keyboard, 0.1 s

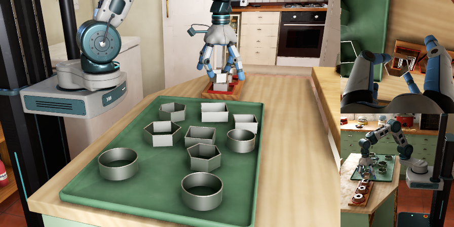R 161 280 1061, 0 100 -1, 78 1 62, 55, tips 0 -37 157, 97 0 156, 0 37 157, -98 0 156. Base. Camera 383, -1 38 93, 100 3 0

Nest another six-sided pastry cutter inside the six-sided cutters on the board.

> d9 r1 w25 q1 x15
